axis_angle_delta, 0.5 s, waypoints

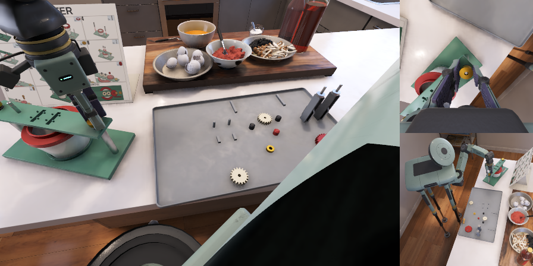R 568 -48 151, 0 0 -100, -100 10 0, 27. Base. Head -40 50. Camera 215 -50 423, 49 -41 -77, -64 -76 0

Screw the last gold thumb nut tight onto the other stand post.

position: -0.5 0.3 0.1; rotation: 0.00 0.00 -1.00 63.2; gripper: 1.7
base: 0.0 0.0 0.0
